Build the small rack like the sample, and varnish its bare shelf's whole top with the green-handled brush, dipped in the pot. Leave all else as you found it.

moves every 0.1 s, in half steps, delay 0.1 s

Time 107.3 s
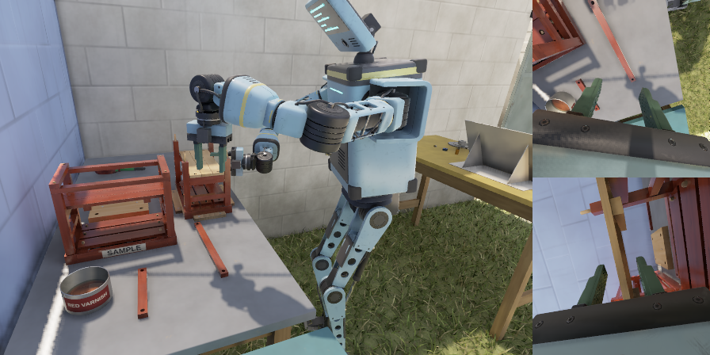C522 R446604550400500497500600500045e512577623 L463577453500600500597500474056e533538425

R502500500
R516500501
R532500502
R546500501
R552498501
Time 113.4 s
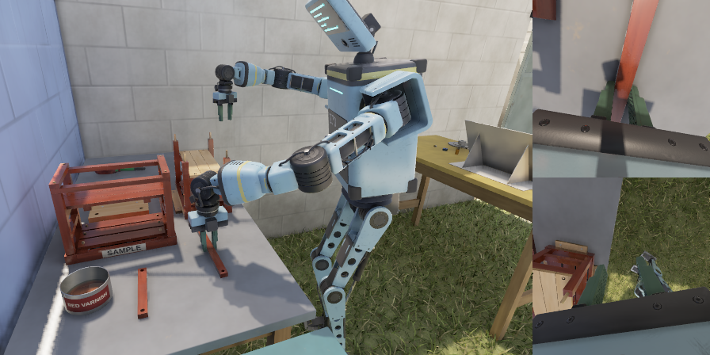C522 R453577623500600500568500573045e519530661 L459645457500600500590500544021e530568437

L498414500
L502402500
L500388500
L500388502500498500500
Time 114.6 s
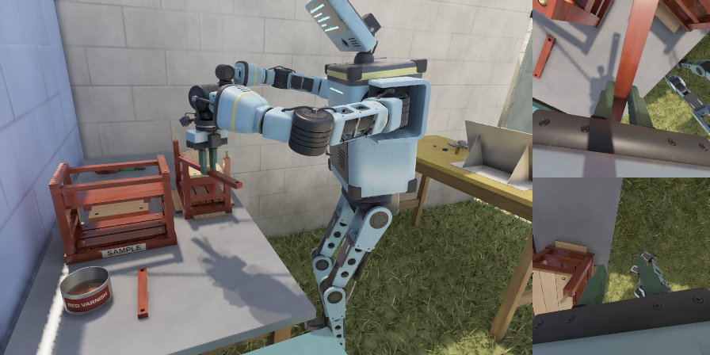C522 R453577623500600500568500573045e519530661 L458582468499600500568500574021e526541433

L497484576500430500500
L495492576502430500500
L495496576502430500500
L497496576500430500500e475494545
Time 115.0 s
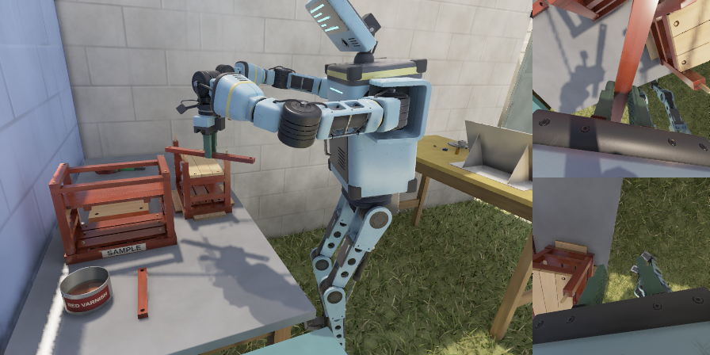C522 R452577623500600500568500573045e519530661 L457576484500600500523500597021e520540442

L497496576500430500500e477490547
L497496576500430502500e479480547
L497494576500430502500e481480549
L497496576500428500500e481488555
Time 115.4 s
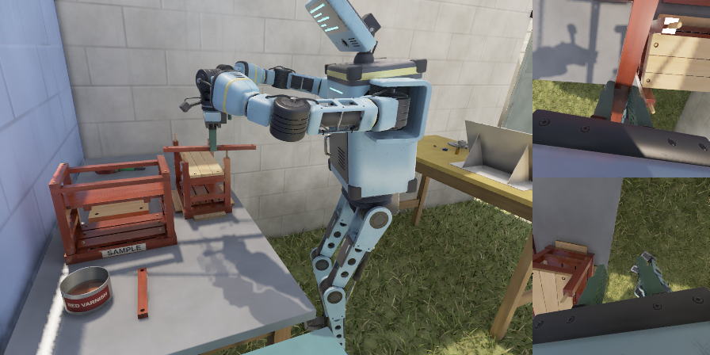C522 R452577623500600500568500573045e519530661 L457576501500600500471500596021e515538452

L495500576502428500500e480496557
L495496576502430502500
L497496576500430500500
L497496576500430500500
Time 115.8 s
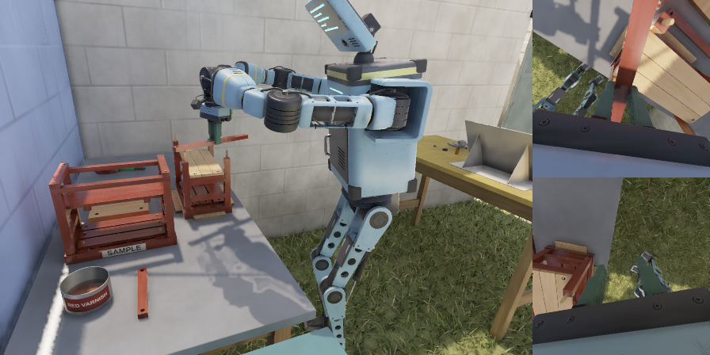C522 R452577623500600500568500573045e519530661 L456575517500600501426499568021e511536465

L497498578500428500500
L497498576500430502500
L497498576500430502500
L497498576500430500500
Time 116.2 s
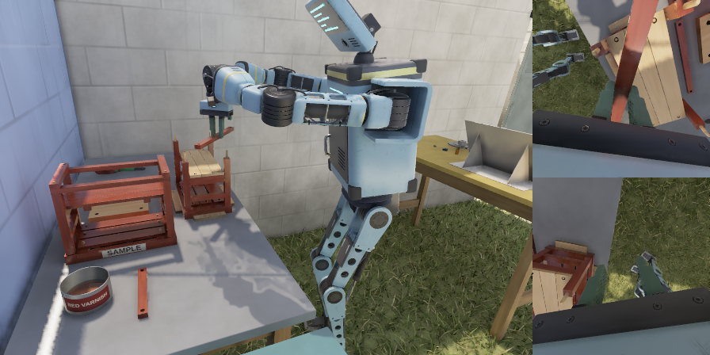C522 R452577623500600500568500573045e519530661 L455574534500600500402500521021e509536480

L498500572500432500500e505486578
L496504566500440502500e510486571
L497518544500460502500
L499532520500480500500
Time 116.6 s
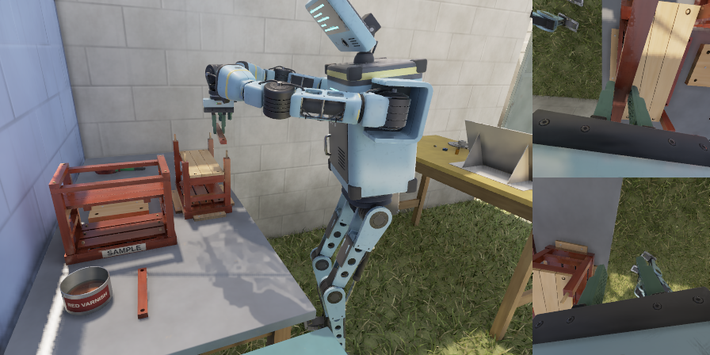C522 R452577623500600500568500573045e519530661 L455575550500600500404500472021e510533497

L500524504
L500506500
hold
L500500500500500500500
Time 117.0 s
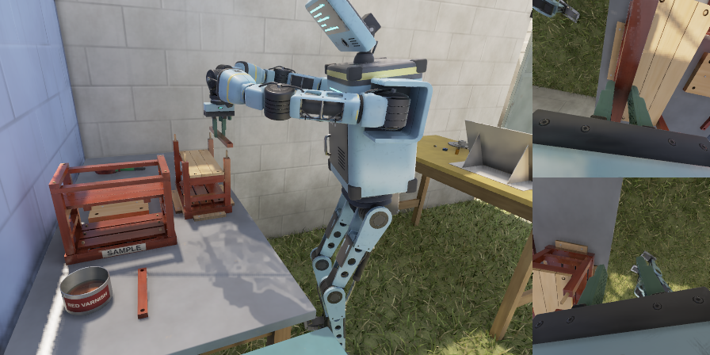C522 R452577623500600500568500573045e519530661 L455579552500600500407500463021e510536500

hold
L496500504
L494500506
L494500508
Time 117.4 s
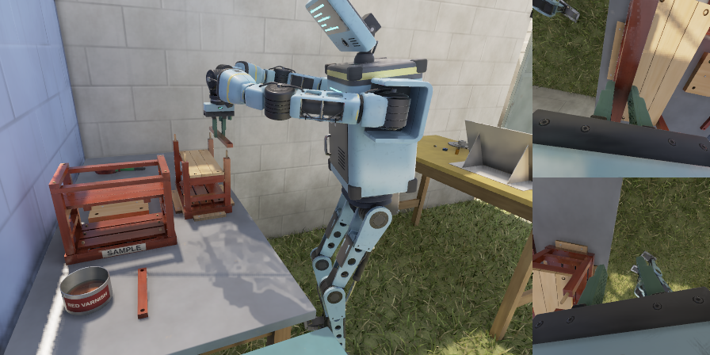C522 R452577623500600500568500573045e519530661 L454579553500600500407500463021e510535501

L494502508
L492502507
L494504506
L496506504
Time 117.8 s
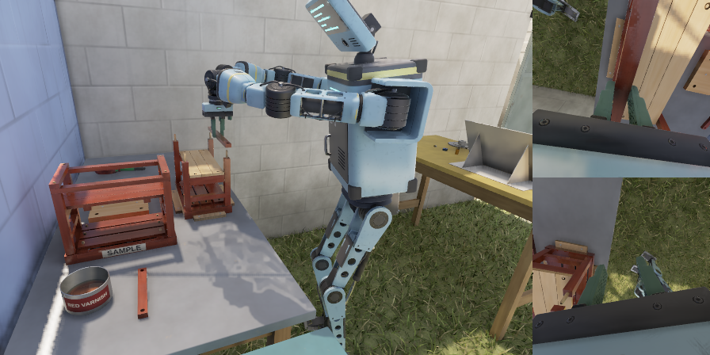C522 R453577623500600500568500573045e519530661 L453580554500600500407500463021e511535505

L498510500
L500510500
L500510500
L500512500
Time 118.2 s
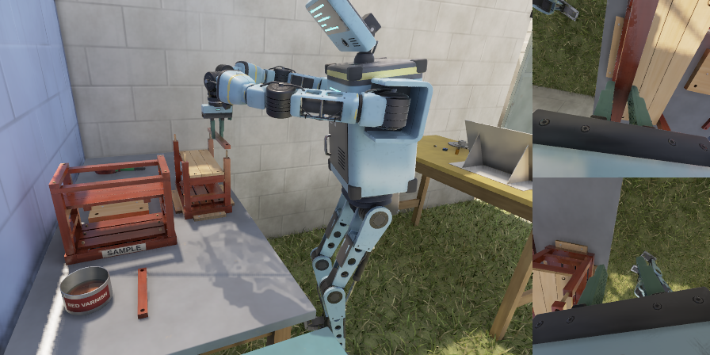C522 R453577623500600500568500573045e519530661 L452581555500600500407500463021e512536506

L500512500
L500512500
L500510500
L502510500
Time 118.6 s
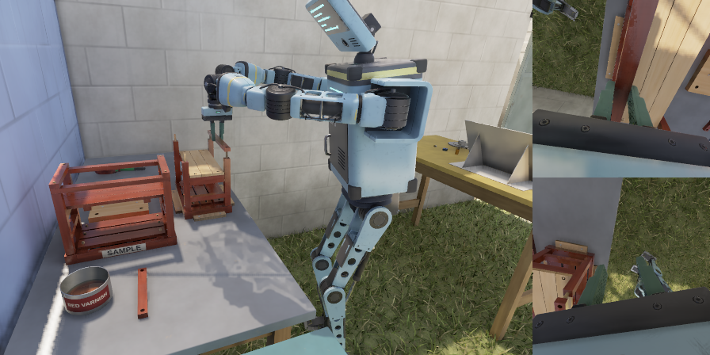C522 R452577623500600500568500573045e519530661 L452584555500600500407500463021e512537506

L502510500
L500512500
L500512500
L502510500
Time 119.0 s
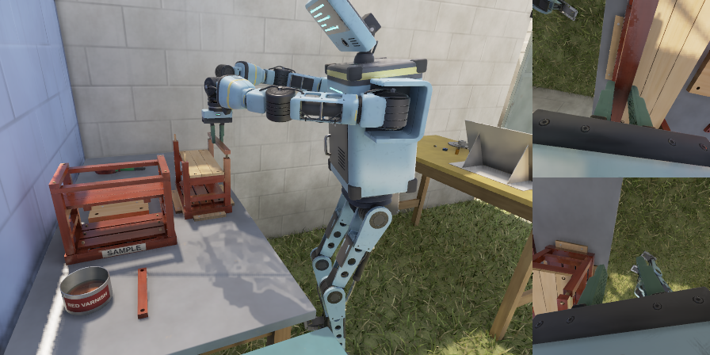C522 R452577623500600500568500573045e519530661 L452586555500600500407500463021e512538506

L502510500
L500512502
L500512502
L500510500
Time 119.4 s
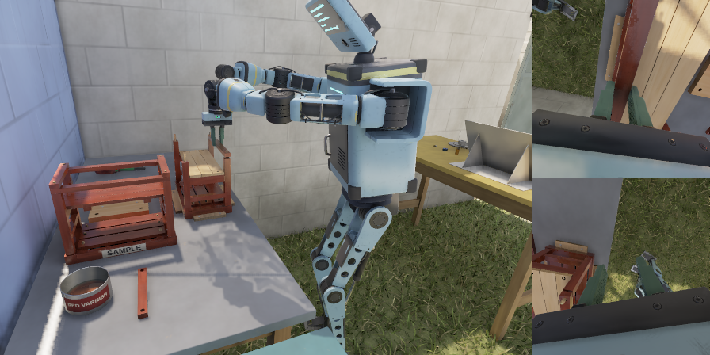C522 R452577623500600500568500573045e519530661 L452589555500600500407500463021e512540506

L502510500
L502512498
L500500500500500500500
hold
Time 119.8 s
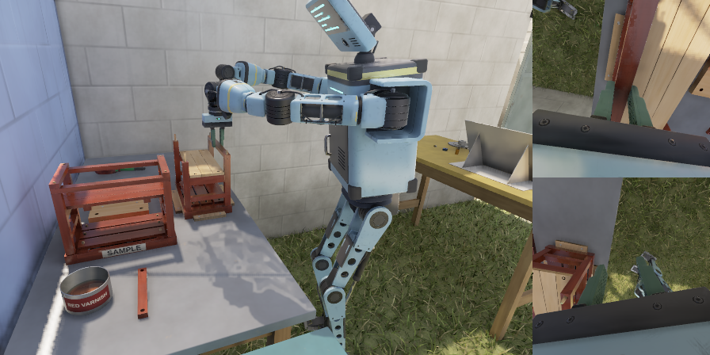C522 R453577623500600500568500573045e519530661 L452590555499600501407499463021e512541505

hold
hold
hold
hold
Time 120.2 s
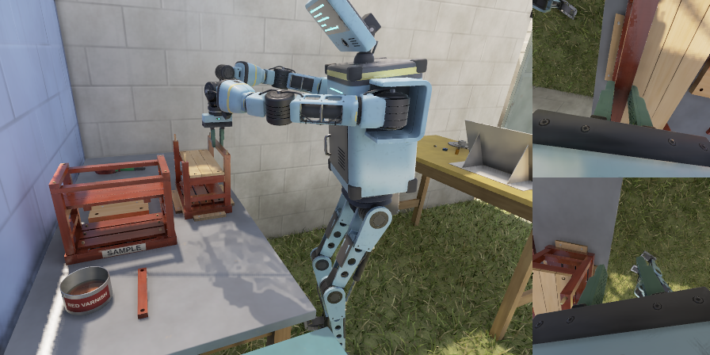C522 R453577623500600500568500573045e519530661 L452590555499600501407500463021e511541505

L500500500500500500521
hold
L502500500
hold
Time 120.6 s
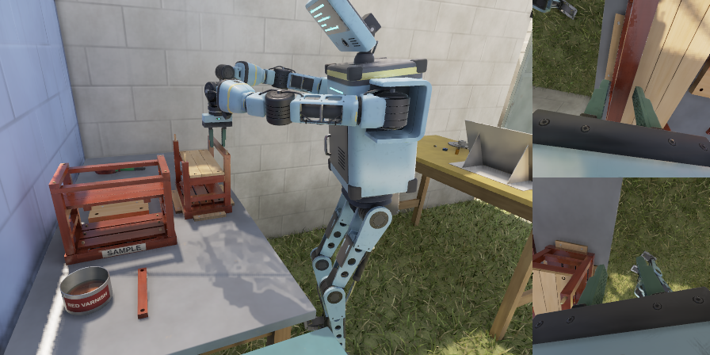C522 R453577623500600500568500573045e519530661 L452590555499600501407499463042e511541505

hold
hold
L500476500
L500450494
L502436472498506500500
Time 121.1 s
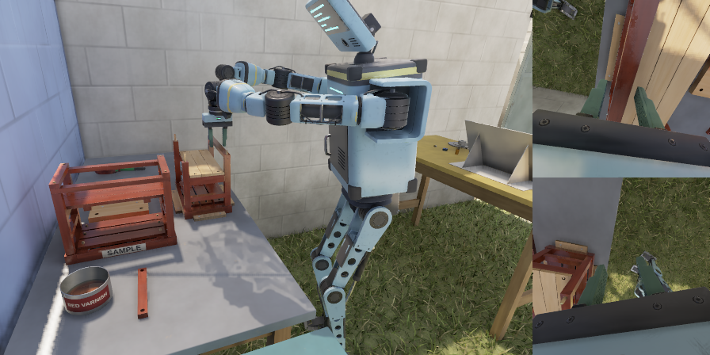C522 R452577623500600500568500573045e519530661 L452588555499600501407500463042e511540504

L505442444498512498500
L507464418500518498500
L510488400500522500500e491508385
L513502395500522498500e499512386
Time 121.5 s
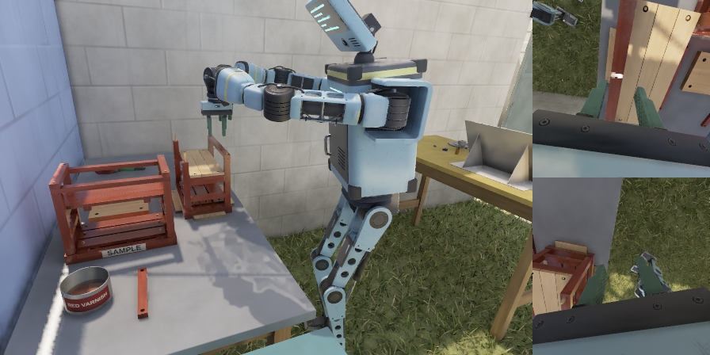C522 R453577623500600500568500573045e519530661 L453576544499600500404499471042e509536492

L513500395500522498500
L512502397500524498500
L510500396500524500500
L510500396500522498500
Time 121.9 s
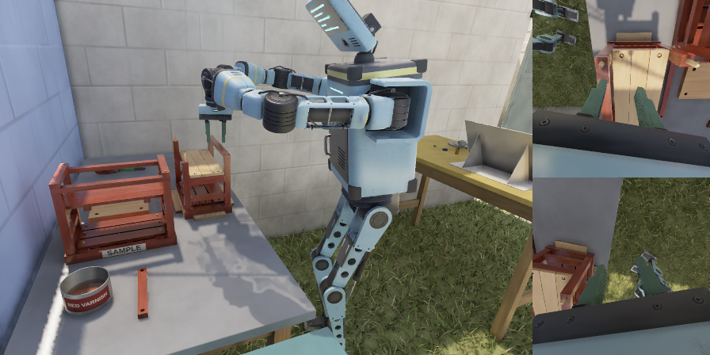C522 R453577623500600500568500573045e519530661 L456577521500600500401500488042e510539469

L510500396500522498500e527500418
L512502397498524498500
L510500396498524500500
L510502396500522500500
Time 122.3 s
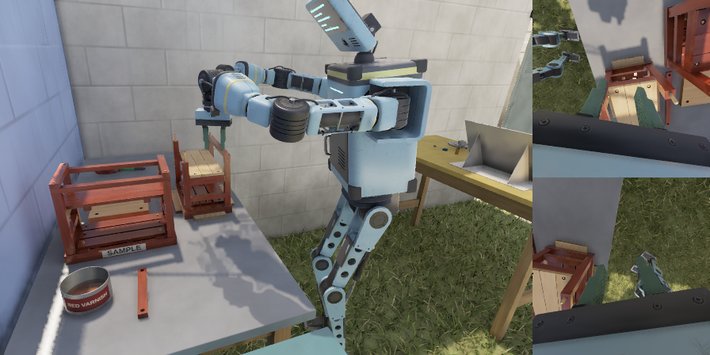C522 R452577623500600500568500573045e519530661 L458577498500600500400500506042e516540450

L510502396500522498500
L512500397500524498500
L512498397500524500500
L510500402500522500500e539492448
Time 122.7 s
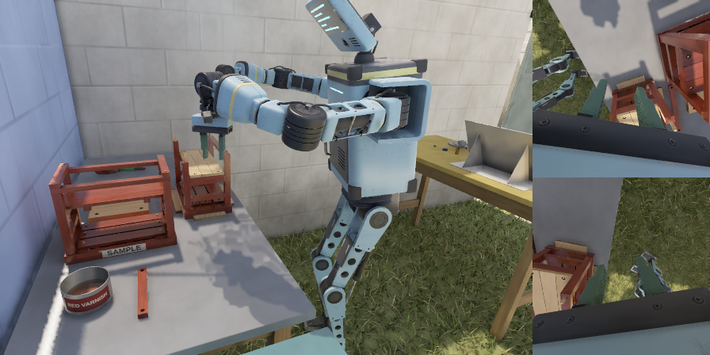C522 R453577623500600500568500573045e519530661 L461577476500600500403500523042e524541436

L510502410498520500500
L506500432498514500500
L505500454500510500500
L501500476
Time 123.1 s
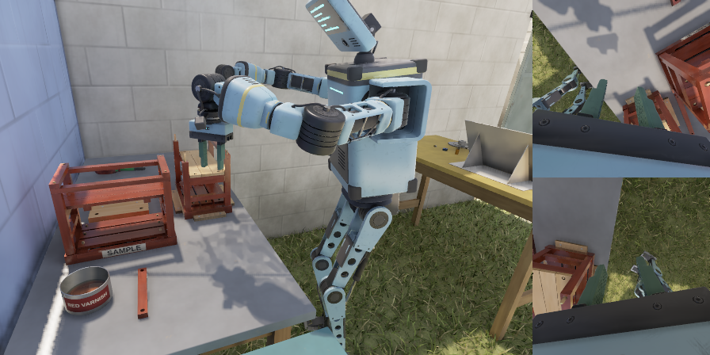C522 R453577623500600500568500573045e519530661 L463577457500600500407500537042e531540427

hold
hold
hold
hold
hold
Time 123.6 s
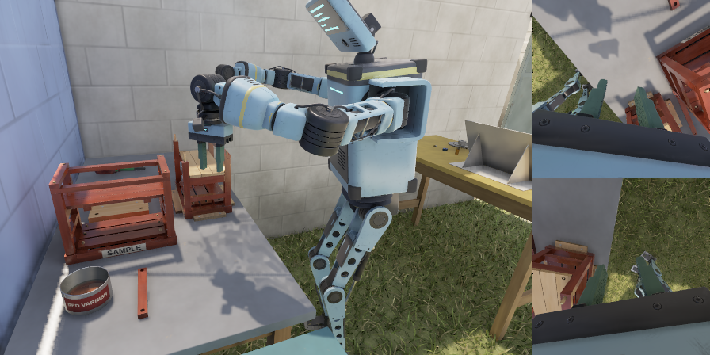C522 R453577623500600500568500573045e519530661 L463577454500600500408500539042e533540425

B501499502
B501496504
B502493507
B504490510
B505488514
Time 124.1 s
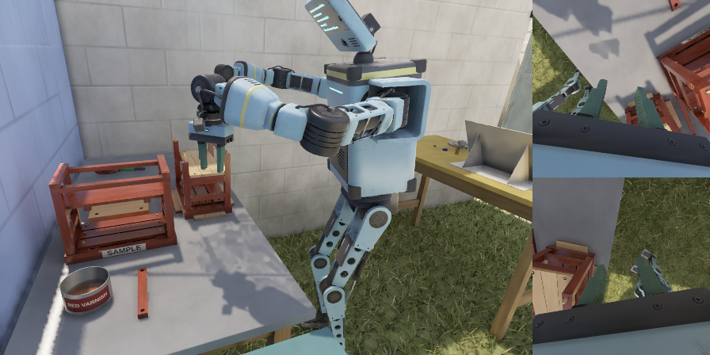C522 R451577623500600500567500574045e517530662 L464577454500600500407500538042e533540426

B506486517
B507483519
B507480521
B508478524
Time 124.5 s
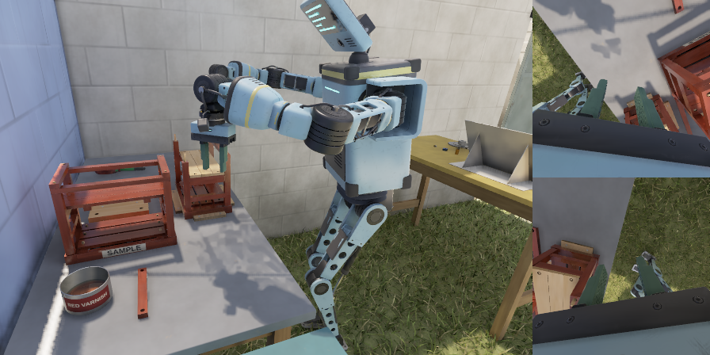C522 R445577622500600500563500577045e509530664 L465577453500600500406500533042e536540429

B510476527
B511474530
B511472532
B512470534
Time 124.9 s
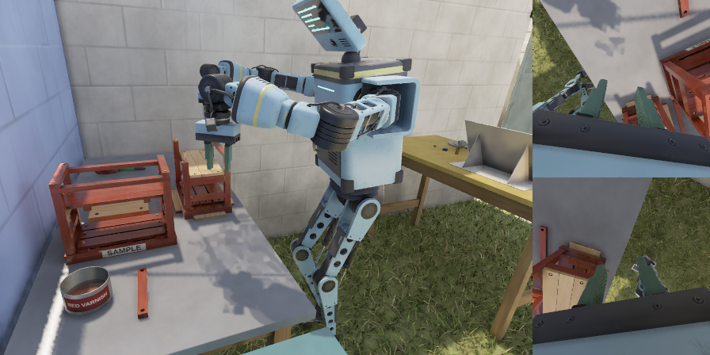C522 R434577620500600500557500582045e495530667 L468577454500600500403500526042e541540436

B513469535
B514467538
B515465539
B515464541
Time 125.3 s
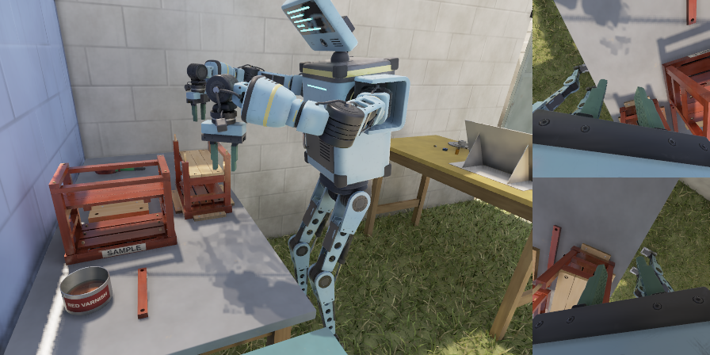C522 R421577616500600500548500588045e476530669 L473577454500600500401500515042e547540444

B515463542
B515463542
B516462543
B517461544
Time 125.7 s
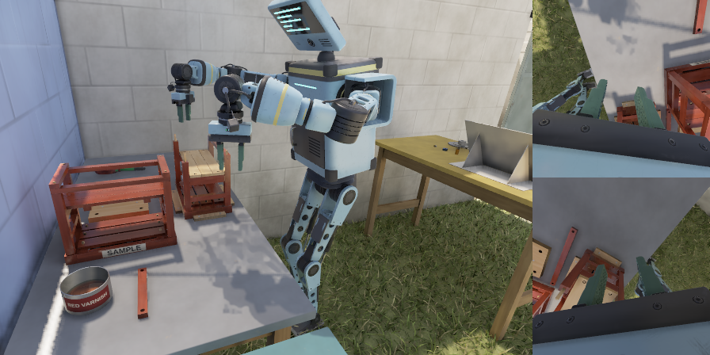C522 R405577610500600500536500593045e453530669 L477577456500600500400500503042e552540455

B517461544
B517461545
B516461544
B516461544
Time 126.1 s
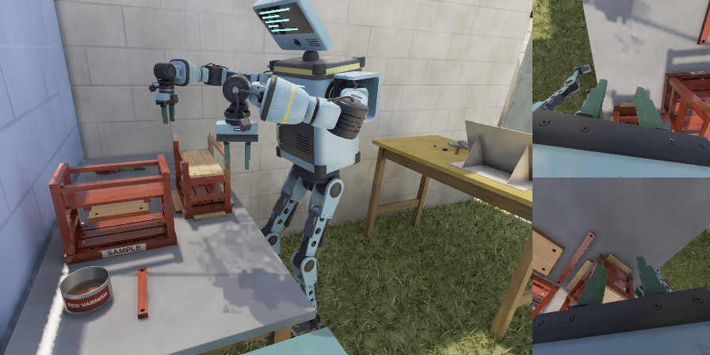C522 R391577602500600500525500597045e429530666 L481577457500600500400500491042e556540467

B516461544
B516462543
B515463542
B515464541
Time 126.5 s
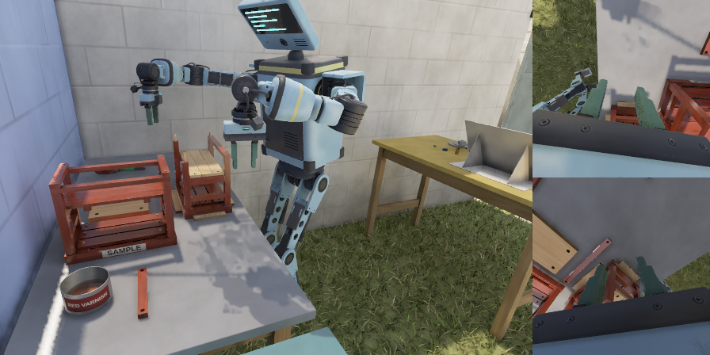C522 R376577589500600500510500599045e406530660 L486577460500600500403500476042e558540479

B515465540
B514466538
B513468537
B513470535
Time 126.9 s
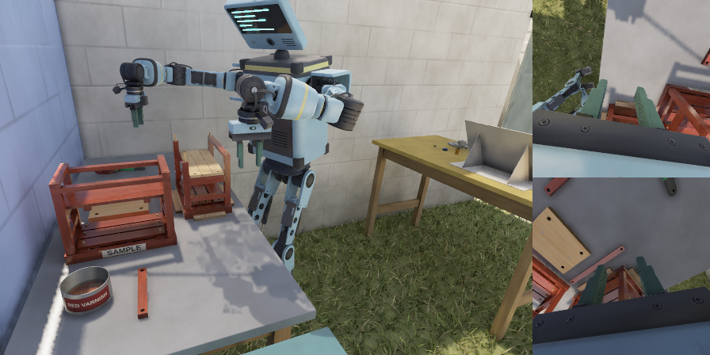C522 R364577578500600500498500600045e386530651 L489577463500600500407500464042e559540491

B512471533
B511472530
B510475528
B509477526
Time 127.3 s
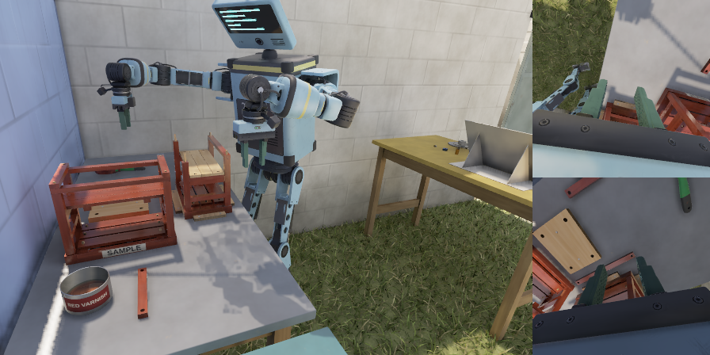C522 R356577567500600500488500599045e370530643 L492577465500600500411500455042e559540500

B508479524
B507482520
B506484518
B505487515
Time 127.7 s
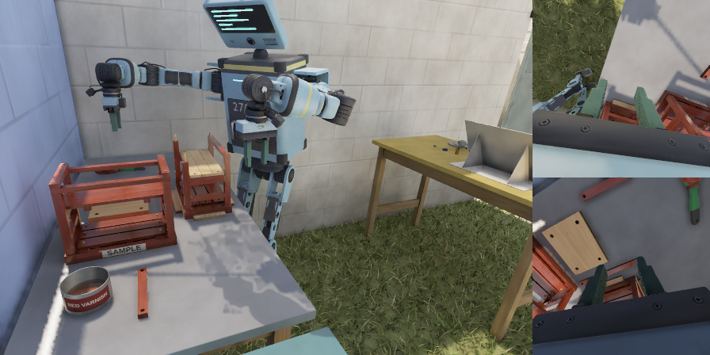C522 R351577559500600500481500598045e360530635 L494577468500600500414500449042e558540507

B504489512
B503492509
B502495506
B502497503
